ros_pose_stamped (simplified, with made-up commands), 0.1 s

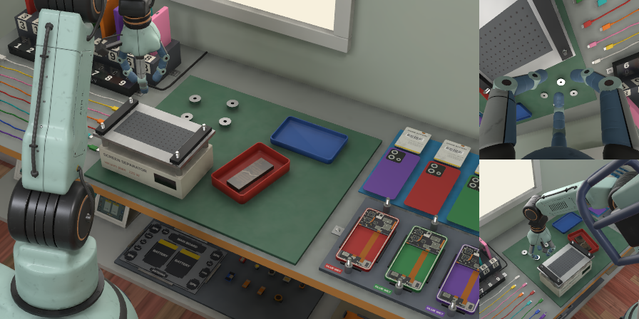R 441 166 178, 0 0 -100, 82 57 0, 40, tips 0 -28 147, 24 14 146, -24 13 147. Base. Camera -679 -787 1222, 63 40 -66, 52 -85 -2
pose: {position: {x: 0.4413, y: 0.1660, z: 0.1775}, orientation: {x: 0.465, y: 0.885, z: 0.001, w: 0.001}}
gripper: {position: 0.0395}
thumb: {thumb_x: 0.0000, thumb_y: -0.0282, thumb_z: 0.1467}
index: {index_x: 0.0240, index_y: 0.0137, index_z: 0.1465}
middle: {middle_x: -0.0239, middle_y: 0.0135, middle_z: 0.1467}
base: {forward: 0.0000, left: 0.0000, turn_left: 0.000}

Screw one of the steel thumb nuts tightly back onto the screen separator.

pose: {position: {x: 0.4909, y: 0.1466, z: 0.1736}, orientation: {x: 0.634, y: 0.773, z: 0.002, w: 0.003}}
gripper: {position: 0.0393}
thumb: {thumb_x: 0.0000, thumb_y: -0.0283, thumb_z: 0.1467}
index: {index_x: 0.0236, index_y: 0.0142, index_z: 0.1464}
middle: {middle_x: -0.0240, middle_y: 0.0134, middle_z: 0.1468}
base: {forward: 0.0000, left: -0.0001, turn_left: 0.000}
